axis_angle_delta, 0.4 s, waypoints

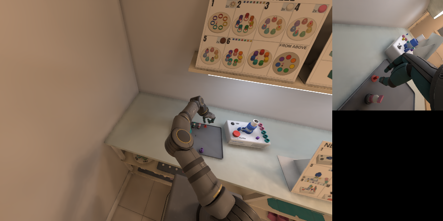R 563 60 62, 0 0 -100, 18 -98 0, 8, tips 13 24 104, 13 54 105, 5 37 62. Base. Head 17 49. Camera 15 183 734, 63 19 -75, 29 -96 0

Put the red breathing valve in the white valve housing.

position: 0.2 -0.1 -3.5; rotation: 0.20 -0.20 -0.96 0.5; gripper: 0.9; thumb: 0.0 0.0 0.0; index: 0.0 0.0 0.0; middle: 0.0 0.0 0.0
base: 0.0 0.0 0.0
